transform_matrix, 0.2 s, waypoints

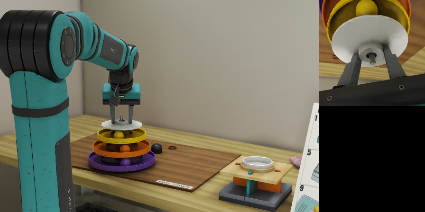R 473 399 150, 24 37 -90, -83 56 1, 41. Camera -343 -861 507, 59 78 -21, 80 -61 1
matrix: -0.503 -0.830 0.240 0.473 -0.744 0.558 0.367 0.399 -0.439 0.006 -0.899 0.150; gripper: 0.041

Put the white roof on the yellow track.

matrix: -0.504 -0.830 0.240 0.474 -0.745 0.558 0.365 0.399 -0.437 0.005 -0.899 0.149; gripper: 0.058
